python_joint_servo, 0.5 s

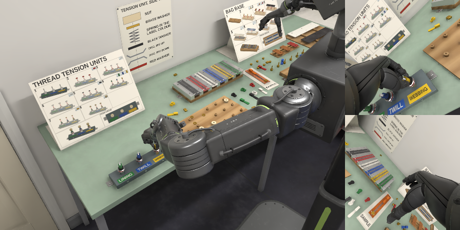R joints 34 91 -20 126 -103 71 -142, 441 -358 291, 0 0 -100, 100 0 0, 81, tips 13 -10 103, 18 89 104, 3 90 105, -11 90 102, -24 88 86. L joints 89 76 -118 110 48 -33 51, 488 347 69, 0 -2 -100, -99 13 0, 5, tips 12 -30 105, 21 -49 107, 5 -47 106, -8 -35 50, -18 -34 45. Torso joints 778. Base. Camera -157 873 933, 54 -53 -65, -72 -69 -4
right.servo_j([0.599, 1.581, -0.351, 2.197, -1.803, 1.244, -2.478])
right.gripper.move(0.081)
right.move_thumb(0.013, -0.010, 0.103)
right.move_index(0.018, 0.089, 0.104)
right.move_middle(0.003, 0.090, 0.105)
right.move_ring(-0.011, 0.090, 0.102)
right.move_little(-0.024, 0.088, 0.086)
left.servo_j([1.555, 1.334, -2.060, 1.915, 0.845, -0.574, 0.883])
left.gripper.move(0.005)
left.move_thumb(0.012, -0.030, 0.105)
left.move_index(0.021, -0.049, 0.107)
left.move_middle(0.005, -0.047, 0.106)
left.move_ring(-0.008, -0.035, 0.050)
left.move_little(-0.018, -0.034, 0.045)
torso.move(0.778)
base.move(0.000, 0.000, 0.000)

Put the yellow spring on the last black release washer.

left.gripper.move(0.016)
left.move_thumb(0.013, -0.024, 0.104)
left.move_index(0.020, -0.057, 0.106)
left.move_middle(0.005, -0.054, 0.104)
left.move_ring(-0.008, -0.035, 0.051)
left.move_little(-0.018, -0.034, 0.046)
